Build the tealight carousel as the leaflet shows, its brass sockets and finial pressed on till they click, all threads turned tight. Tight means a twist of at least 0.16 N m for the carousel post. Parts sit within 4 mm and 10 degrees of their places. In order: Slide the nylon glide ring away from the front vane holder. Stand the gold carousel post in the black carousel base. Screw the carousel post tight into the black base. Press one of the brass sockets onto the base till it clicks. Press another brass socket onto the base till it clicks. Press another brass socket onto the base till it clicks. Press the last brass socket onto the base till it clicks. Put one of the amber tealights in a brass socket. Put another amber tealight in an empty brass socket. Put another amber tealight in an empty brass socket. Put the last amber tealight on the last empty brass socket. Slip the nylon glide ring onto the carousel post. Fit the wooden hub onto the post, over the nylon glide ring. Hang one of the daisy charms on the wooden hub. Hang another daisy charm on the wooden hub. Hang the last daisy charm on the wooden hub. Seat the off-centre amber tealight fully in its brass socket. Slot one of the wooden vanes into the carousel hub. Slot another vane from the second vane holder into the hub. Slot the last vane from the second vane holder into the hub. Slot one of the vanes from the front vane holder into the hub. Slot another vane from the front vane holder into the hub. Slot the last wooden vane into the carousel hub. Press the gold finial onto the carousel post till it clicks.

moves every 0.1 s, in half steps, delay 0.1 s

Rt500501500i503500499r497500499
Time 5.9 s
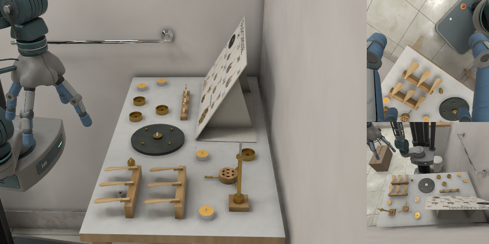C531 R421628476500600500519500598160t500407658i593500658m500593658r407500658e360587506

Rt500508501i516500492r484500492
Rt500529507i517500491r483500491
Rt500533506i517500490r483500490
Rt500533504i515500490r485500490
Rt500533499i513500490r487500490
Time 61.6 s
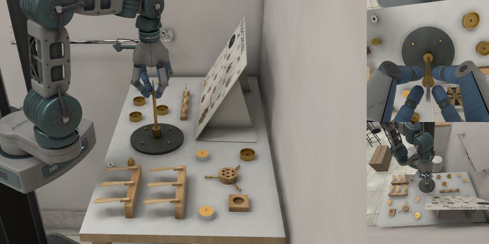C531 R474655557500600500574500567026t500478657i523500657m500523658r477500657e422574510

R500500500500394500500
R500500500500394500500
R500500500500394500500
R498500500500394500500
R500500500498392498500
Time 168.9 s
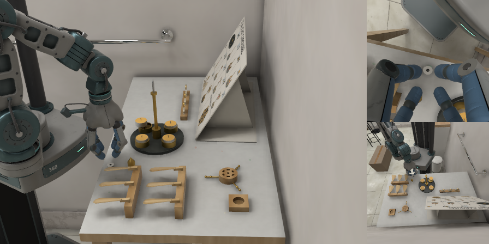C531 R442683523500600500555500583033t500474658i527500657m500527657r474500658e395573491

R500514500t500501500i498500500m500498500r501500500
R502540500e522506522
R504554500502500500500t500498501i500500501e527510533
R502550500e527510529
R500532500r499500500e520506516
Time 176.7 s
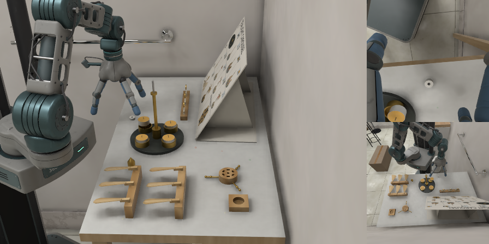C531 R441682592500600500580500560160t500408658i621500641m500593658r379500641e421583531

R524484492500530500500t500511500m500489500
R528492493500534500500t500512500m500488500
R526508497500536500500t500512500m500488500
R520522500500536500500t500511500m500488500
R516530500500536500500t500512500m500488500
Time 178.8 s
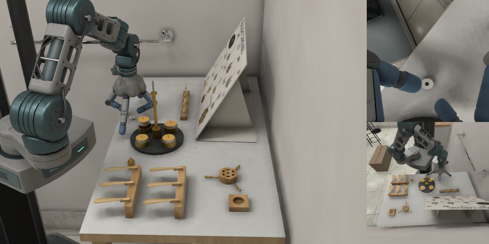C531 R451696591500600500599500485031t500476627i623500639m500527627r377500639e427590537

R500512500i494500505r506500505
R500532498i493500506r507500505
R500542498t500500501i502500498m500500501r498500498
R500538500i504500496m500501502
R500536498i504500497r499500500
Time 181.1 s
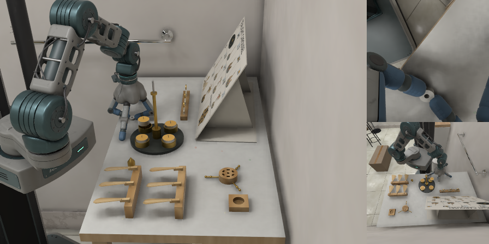C531 R451703591500600499599500485014t500483627i633500629m500517627r369500631e428592540

R500478500t500502499r508500508
R500474500i493500507r508500508
R500460500i493500507r507500506
R504440498500502500500i493500506r507500506e486482474
R510424490i493500506m500497498r507500505
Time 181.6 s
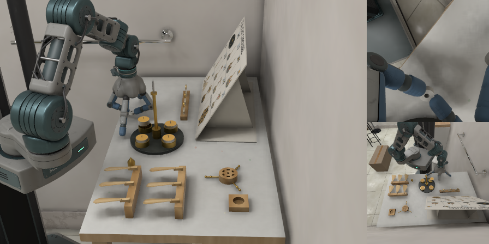C531 R451695591500600500599500485014t500483627i622500640m500517627r379500641e427590537

R516416480i493500505r507500505
R527418467500502500500i493500505r507500505
R533424457i493500505r507500505
R537428447498502500500i493500505r506500504
R537430445498502500500i493500505r506500504
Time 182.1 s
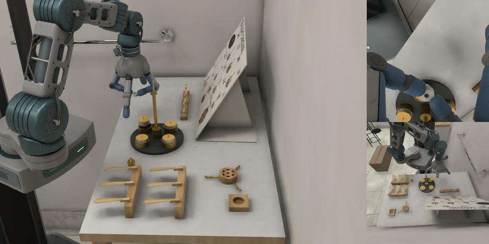C531 R457674583500600501599500484014t500483627i612500648m500516627r389500648e424583526

R537430445i493500504r506500504
R535430445498502500500
R535430445r505500503
R535434443498502502500i497500502
R537442441500502500500
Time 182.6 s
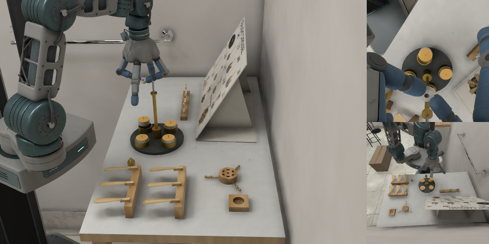C531 R467655568500600500598500482014t500483627i604500652m500516627r396500653e421578514

R537452443500502500500
R529474457
R519502474498502500500
R508512488
hold
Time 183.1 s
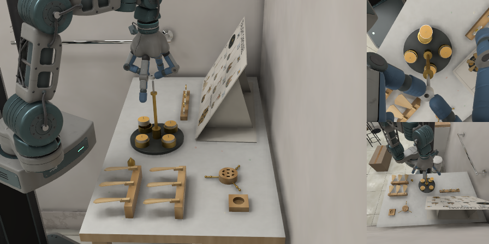C531 R474649557500600500598500480014t500483627i602500654m500516627r398500653e421577509

R500502500
hold
hold
hold
R500504502
R500508506
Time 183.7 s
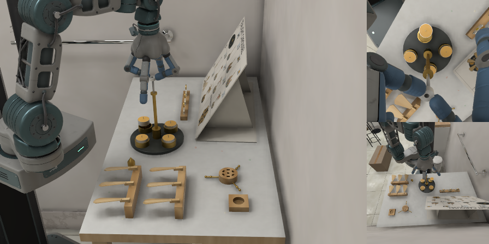C531 R474649557500600500598500480014t500483627i602500654m500516627r398500654e421577509

R500512504
R500512502500500502500
R500512500
R502512500500500500500
R500512500
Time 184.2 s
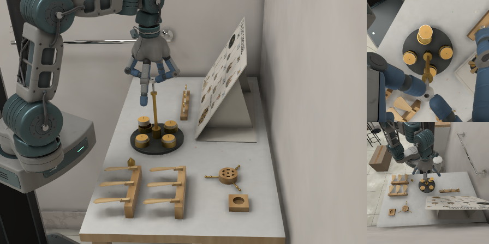C531 R474652558499600500598500480014t500483627i602500654m500516627r398500654e422577510

R498512500
R500512500
R500510500
R500510498
R500512498
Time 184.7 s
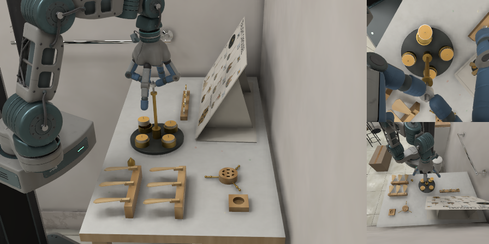C531 R474655558500600500598500480014t500483627i602500654m500516627r398500654e422578510

R500512500
R500512500
R500512500
R500512500
R500512500
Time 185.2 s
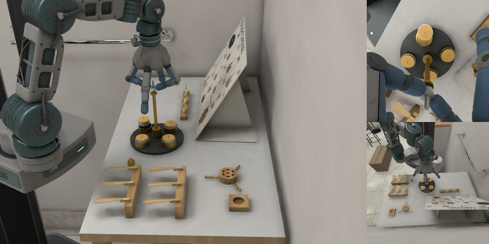C531 R474658558500600500598500481014t500483627i602500654m500516627r398500654e422578510

R500512500
R500508500
R500504500
hold
hold
R500500500
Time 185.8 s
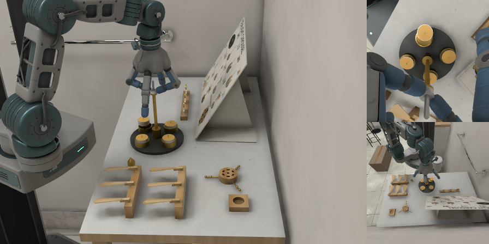C531 R474660558500600500598500480014t500484627i602500654m500516627r398500654e422578511

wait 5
Rm500498499
Rt500501500m500499500
Rt500498500m500502500
Rt500496500m500504500
Rt500494500i504500498m500506500r496500498
Rt500494500i513500492m500506500r487500492
Rt500497500i514500491m500503500r486500491
Ri511500492r486500490
R500488500i507500494r489500491
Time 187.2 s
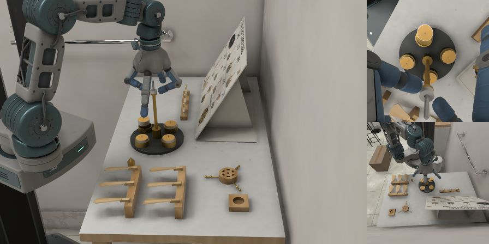C531 R474660558500600500598500480027t500477627i612500648m500523627r388500648e422578511

R500464500i506500495r492500493
R502444496i506500495
R508442490i505500495r497500497
R520450480500502500500i504500496
R533468467500504500500
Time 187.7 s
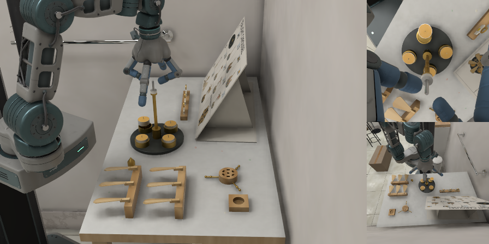C531 R475651557500600500598500481027t500477627i621500641m500523627r377500639e421577509

R541484459
R541498461498502500500i501500499
R533504471498502500500
R516504484
hold
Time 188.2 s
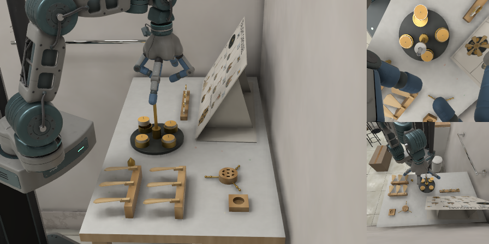C531 R484647548500600500598500478027t500477627i624500638m500523627r376500638e425578508

R500500500
hold
hold
hold
Rt500499503i499500501m500501503r500500501
Rt500489516i494500505m500512516r506500506
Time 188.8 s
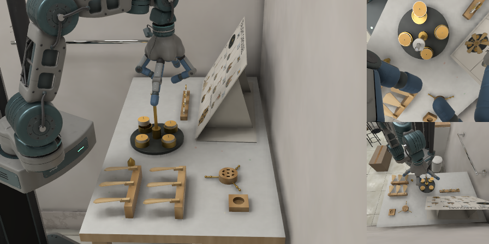C531 R485647547500600500598500478027t500477627i624500638m500523627r376500638e425578508

Rt500468529i483500512m500536530r517500513
Rt500445528i475500516m500559528r526500517
Rt500445516i475500515m500555517r525500515
Rt500463503i483500509m500537504r517500509
Rt500481498m500521498
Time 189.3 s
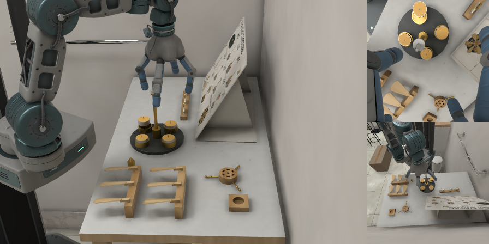C531 R485647548500600500598500478127t500426660i603500653m500572660r398500653e425578508

Rt500492498m500511498
hold
R508506492t500509499i490500500m500491499r511500500
R525522474502502500500t500512500i487500500m500488500r513500500
R543538457502504500500t500511500i488500500m500489500
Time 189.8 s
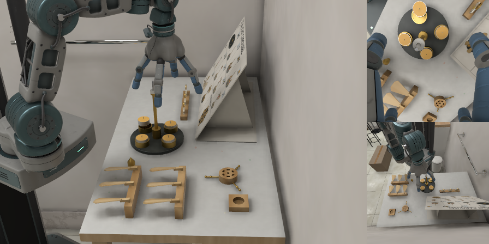C531 R485647547500600500598500478160t500408658i592500657m500592658r408500658e425578508

R557548443500504500500t500511500i489500500m500489500r510500500
R563552439500504500500t500511500i488500500m500489500r511500500
R563554439500506500500t500511500i488500500m500489500r511500500
R563554437500506498500t500511500i489500500m500490500r511500500
R563552437500506498500t500511500i488500500m500489500r511500500
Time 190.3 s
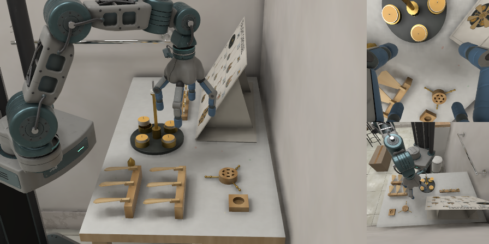C531 R499659533499600500597501474126t500428658i573500658m500573658r426500658e434582506

R563552437500506498500t500511500i488500500m500489500r511500500
R565554437500506498500t500511500i488500500m500489500r511500500e552540485
R563554437t500511500i488500500m500489500r511500500e552544483
R563554437498504498500t500512500i488500500m500489500r511500500
R559548443498506498500t500512500i488500500m500488500r512500500
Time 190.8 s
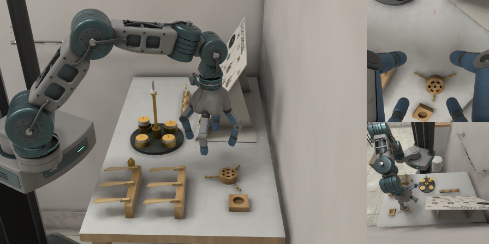C531 R516674517499600501595501470095t500444658i557500658m500558658r441500658e448591502

R547540455t500507500i488500500m500488500r512500500
R533528469500502498500t500506500i495500500m500494500r511500500
Ri495500500m500494500r506500500
R504502498t500503499i497500499m500496499r503500499
Rt500507498i490500498m500489498r508500498
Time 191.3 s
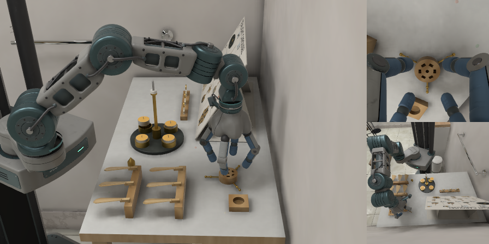C531 R527683506500600501594501467069t500457658i544500658m500545658r457500658e458598500

Rt500501500i499500500m500498500r502500500
R500502500
R500522500
R498548500
R498554498r499500500
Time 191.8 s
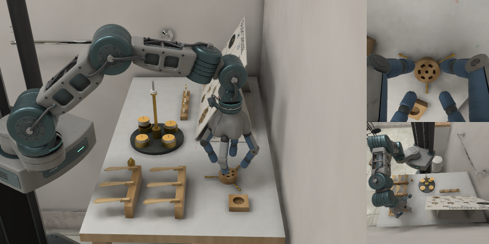C531 R527684507500600500594500467063t500459658i541500657m500541658r459500658e458599500

R498544500
R498526500
R500510500
hold
hold
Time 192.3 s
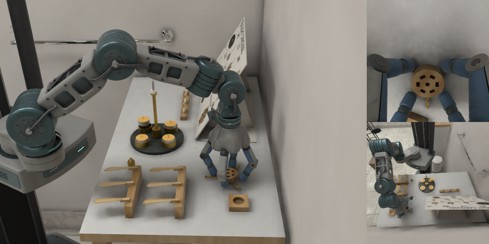C531 R526694506500600500594500467063t500459658i541500658m500541658r459500658e460602500

Rt500506500i495500500m500494500r506500500
hold
Rt500506500i495500500m500494500
Rt500506500i495500500m500494500r506500500
Rt500506500i495500500m500494500r506500500
Rt500506500i495500500m500494500
